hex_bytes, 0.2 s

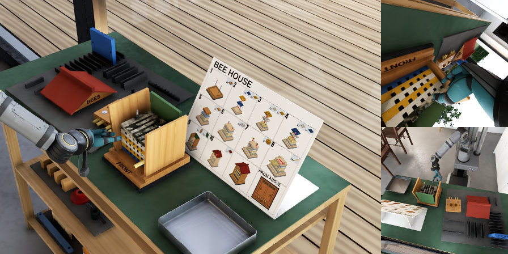R -211 1013 1289, 87 23 43, -49 31 82, 20, tips 13 17 105, 13 61 106, 6 37 62. Base. Camera 1131, 0 60 80, 100 -1 0

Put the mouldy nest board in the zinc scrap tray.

8008008008027FB808C0E800800800800800800800800800800800800
